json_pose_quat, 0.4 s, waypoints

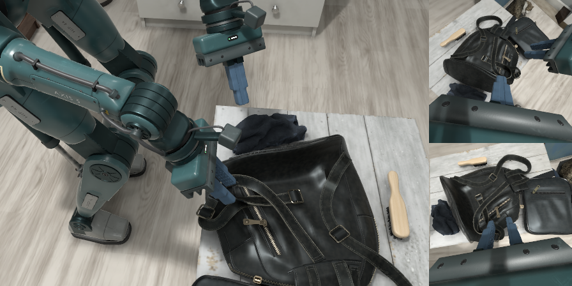R 416 -302 633, 52 -2 -85, 3 -100 5, 26. L 429 -148 695, 29 -49 -82, -87 -50 -1, 0. Camera 422 -627 1185, -5 60 -80, 100 9 0
{"right": {"position": [0.416, -0.302, 0.633], "rotation": [0.018, 0.962, 0.020, 0.272], "gripper": 0.026}, "left": {"position": [0.429, -0.148, 0.695], "rotation": [0.143, 0.825, -0.481, 0.260], "gripper": 0.000}}

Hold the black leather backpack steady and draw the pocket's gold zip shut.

{"right": {"position": [0.432, -0.290, 0.631], "rotation": [0.026, 0.969, 0.032, 0.244]}, "left": {"position": [0.448, -0.171, 0.698], "rotation": [0.132, 0.840, -0.464, 0.249]}}
